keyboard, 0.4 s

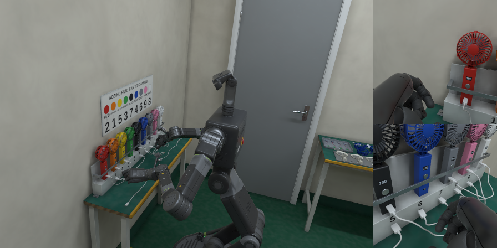R -154 902 1720, -49 87 -9, -21 -2 98, 12, tips 18 28 107, 17 66 108, 6 43 74, -10 40 66, -22 39 60. L -257 862 1284, -50 67 55, 86 34 38, 12, tips 18 -28 107, 17 -66 108, 6 -44 74, -10 -40 66, -22 -39 60. Base. Camera 1023, 3 38 92, 100 -7 0

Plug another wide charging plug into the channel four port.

R> d22 f10 w17 i2 q15 l5
